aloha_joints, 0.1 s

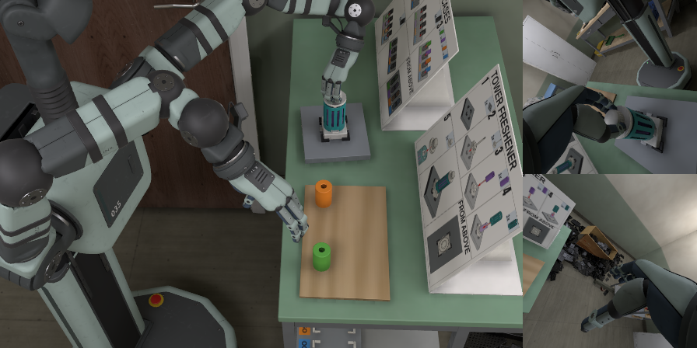R joints 162 7 58 90 69 -34 -6, 472 -58 1289, 0 0 -100, 99 -15 0, 81, tips 13 -10 103, 18 89 104, 3 90 105, -11 90 102. L joints 131 55 -17 57 -59 -89 -92, 396 502 1008, 1 -1 -100, 19 98 -1, 23, tips 14 -22 104, 17 -56 105, 4 -59 105, -11 -52 102. Torso joints 764. Base. Camera 733 -626 2165, -28 57 -78, 93 36 -7
[2.285, 0.955, -0.298, 0.997, -1.030, -1.548, -1.612, 0.29, 0.014, -0.022, 0.104, 0.017, -0.056, 0.105, 0.004, -0.059, 0.105, -0.011, -0.052, 0.102, 2.832, 0.129, 1.006, 1.569, 1.205, -0.594, -0.100, 1.00, 0.013, -0.010, 0.103, 0.018, 0.089, 0.104, 0.003, 0.090, 0.105, -0.011, 0.090, 0.102, 0.764, 0.000, 0.000, 0.000]

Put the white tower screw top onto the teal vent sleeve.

[2.167, 0.946, -0.133, 0.905, -0.974, -1.754, -1.818, 0.10, 0.013, -0.029, 0.102, 0.018, -0.052, 0.104, 0.004, -0.055, 0.104, -0.011, -0.052, 0.102, 2.832, 0.128, 1.007, 1.569, 1.206, -0.594, -0.098, 1.00, 0.013, -0.010, 0.103, 0.018, 0.089, 0.104, 0.003, 0.090, 0.105, -0.011, 0.090, 0.102, 0.765, 0.000, 0.000, 0.000]
